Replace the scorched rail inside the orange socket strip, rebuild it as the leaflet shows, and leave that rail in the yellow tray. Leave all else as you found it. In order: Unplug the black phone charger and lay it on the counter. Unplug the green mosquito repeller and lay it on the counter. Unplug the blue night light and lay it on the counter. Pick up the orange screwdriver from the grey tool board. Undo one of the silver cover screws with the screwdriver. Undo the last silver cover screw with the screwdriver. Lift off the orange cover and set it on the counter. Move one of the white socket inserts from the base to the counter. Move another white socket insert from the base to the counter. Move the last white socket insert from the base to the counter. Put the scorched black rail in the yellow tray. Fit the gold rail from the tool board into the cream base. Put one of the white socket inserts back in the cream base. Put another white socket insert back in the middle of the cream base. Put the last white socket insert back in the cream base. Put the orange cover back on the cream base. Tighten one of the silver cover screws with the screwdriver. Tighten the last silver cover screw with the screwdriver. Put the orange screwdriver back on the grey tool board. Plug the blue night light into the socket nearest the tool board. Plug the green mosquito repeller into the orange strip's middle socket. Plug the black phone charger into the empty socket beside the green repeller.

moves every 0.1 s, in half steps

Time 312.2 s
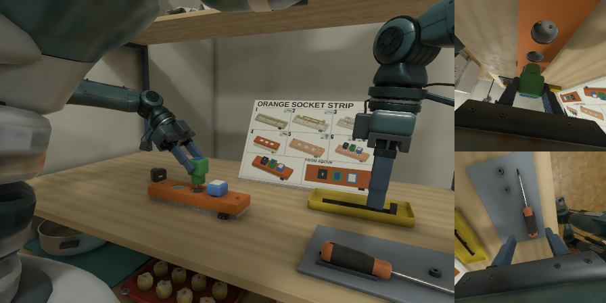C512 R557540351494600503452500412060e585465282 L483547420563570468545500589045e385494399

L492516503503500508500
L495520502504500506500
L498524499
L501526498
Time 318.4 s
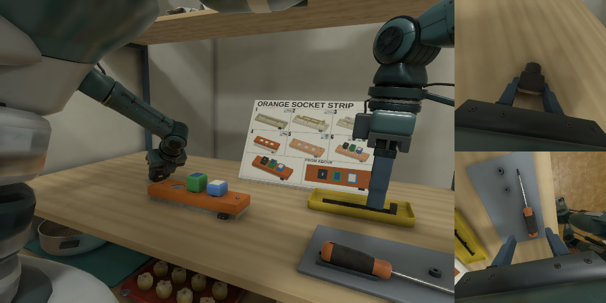C512 R557540351494600503452500412060e584465281 L444569470461571558583500556045e416488400

L500478500500500500490
L501458498
L503442493
L508440486498498495500e474448515
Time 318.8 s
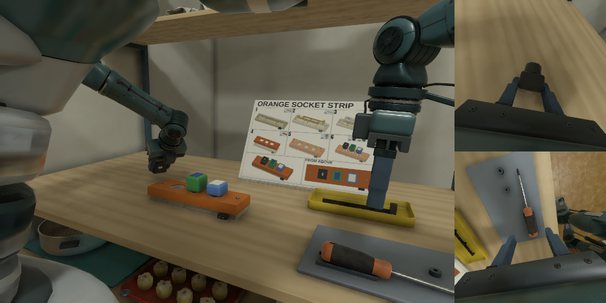C512 R557540351494600503452500412060e584465281 L445559469461571559583499556045e412482402

L519454469484496470500e447444517
L531472452469492444500
L539480436458488429500
L546484424451486424500
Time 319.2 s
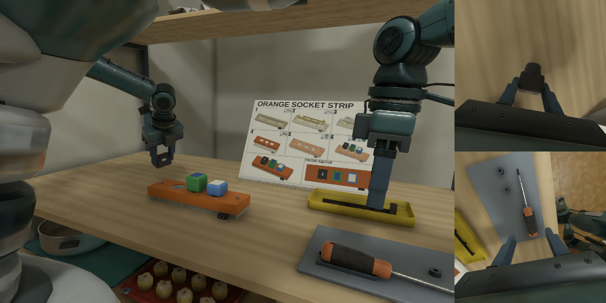C512 R556540351494600503452500412060e584465282 L452553458492592538575481564045e397473405

L551482419446484426500
L551480419442482431500e431522489
L551476419438482435500
L549474418436484439500
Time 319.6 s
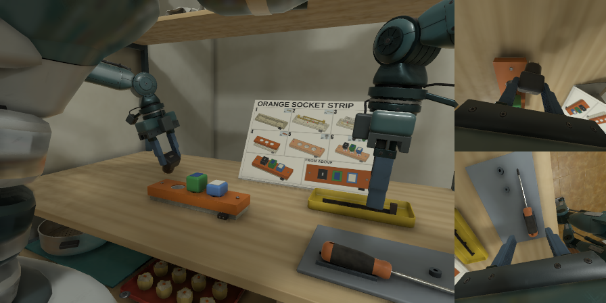C512 R557540351494600503452500412060e584465281 L462548441536593499555480581045e381478403

L545474421430486443500
L540478428431488448500
L529500451454492466500
L515520474478496485500
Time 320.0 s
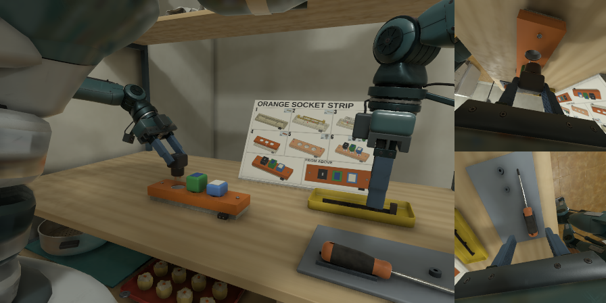C512 R556540351494600503452500412060e584465281 L469546428562572469546499589045e377489399

L507518488
L502508496498500499500
hold
hold
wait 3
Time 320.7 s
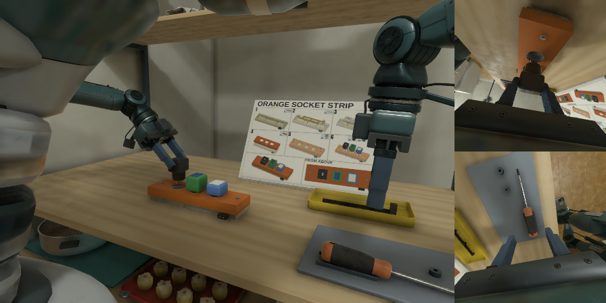C512 R557540351494600503452500412060e584465281 L470547427563571468545500589045e378492398

L497506501501500503500
L495514502502500505500
L495520502
L497524501
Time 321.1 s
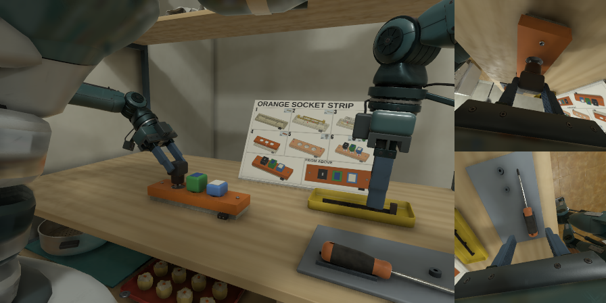C512 R557540351494600503452500412060e584465281 L469550428561572468546500589045e378492398

L500526500
L500526500e509506499
L500524500
L500522500
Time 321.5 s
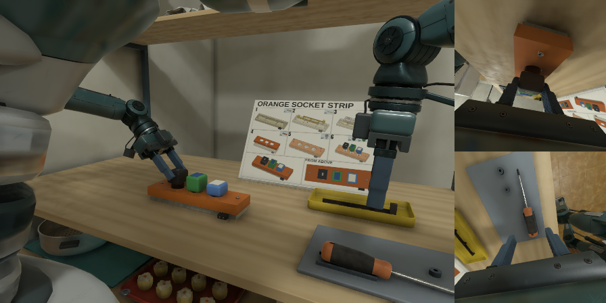C512 R557540351494600503452500412060e584465281 L469556428562572468546500589045e380494398

L500520500
L497522501
L497524501
L498526499
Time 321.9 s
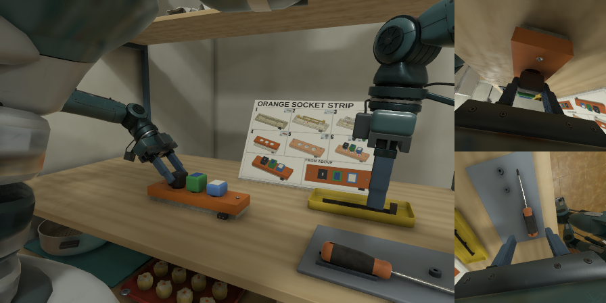C512 R556540350494600503452500412060e584465282 L469558428562571468546500589045e381496397

L498526499
hold
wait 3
L498510499
L498502499501498503521
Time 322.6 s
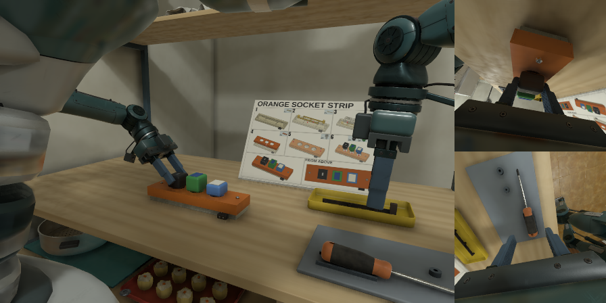C512 R556540350494600503452500412060e584465282 L469558428562571468546500589045e381496397

L498500499
hold
hold
L500496500
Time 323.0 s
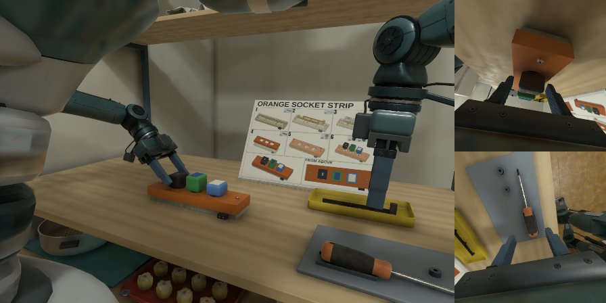C512 R557540351494600503452500412060e584465281 L469558428562572469545500589066e381496397

L500478500
L500456500500500500524
L491440501e478468506
L480434496e468462504
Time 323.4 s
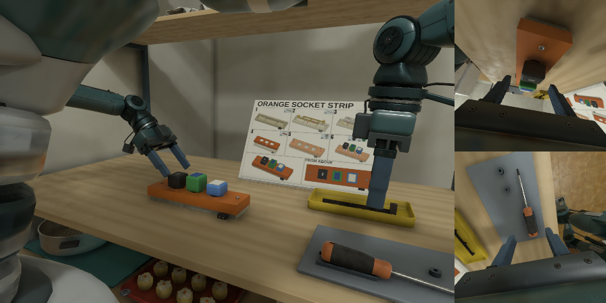C512 R557540351494600503452500412060e584465281 L468550428562572469545500589081e378492398

L455432494e448462496
L432434491e429464484
L414438488e421466476
L410442487
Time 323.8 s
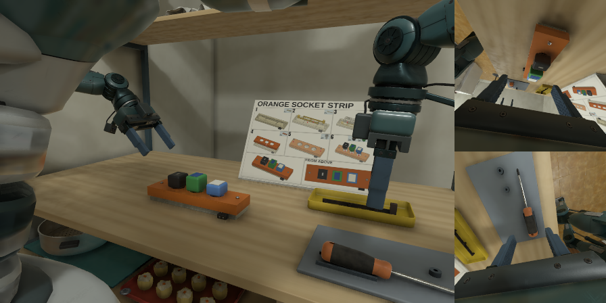C512 R557540351494600503452500412060e585465282 L455536426562572469545500589090e364484395

L422450490
L441462491
L467480495
hold
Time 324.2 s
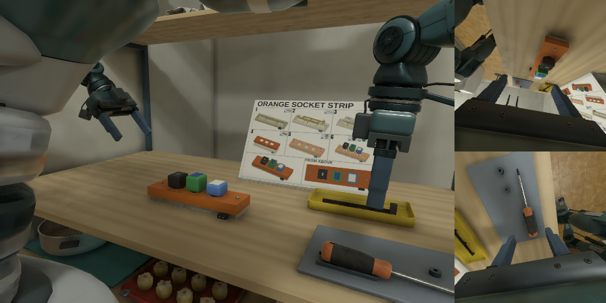C512 R556540351494600503452500412060e584465281 L442528424562572469545500589090e353480390

hold
hold
L500500500
hold
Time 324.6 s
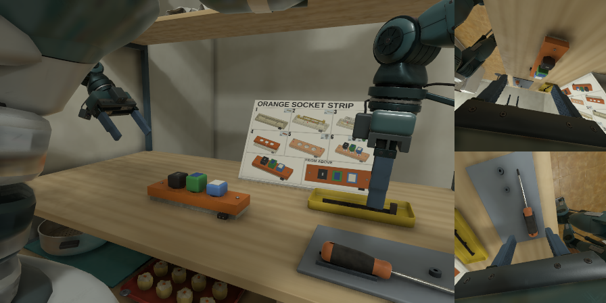C512 R557540351494600503452500412060e584465281 L442528424562572469545500589090e354480390

hold
hold
hold
hold
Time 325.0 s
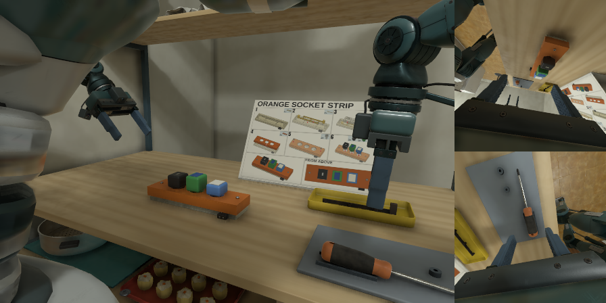C512 R557540351494600503452500412060e584465281 L442528424562572469545500589090e354480390

hold
hold
hold
hold
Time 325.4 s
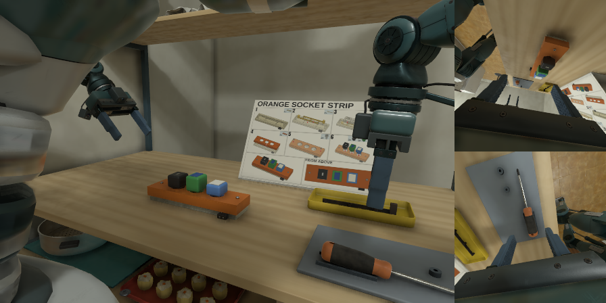C512 R557540351494600503452500412060e584465281 L442528424562572469545500589090e354480390

done
